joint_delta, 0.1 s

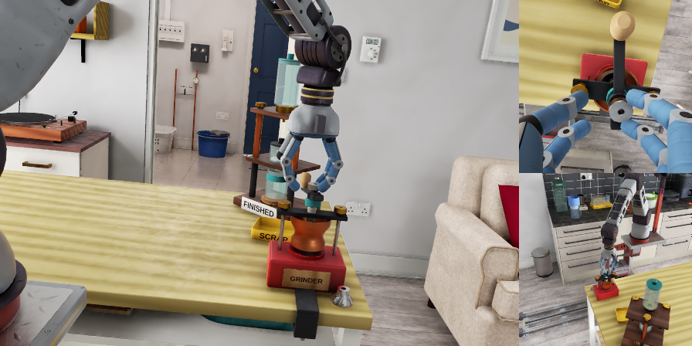R joints 46 34 93 0 52 35, 640 -432 210, 1 -1 -100, 16 -99 1, 40, tips 18 -25 147, 18 30 147, -18 25 147, -18 -25 147. Torso joints 507. Base. Camera -229 -342 454, 96 0 -26, 3 -100 10

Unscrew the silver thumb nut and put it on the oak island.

R491528449501525507494t500501500i500495499m500500500r500500500 B500500500
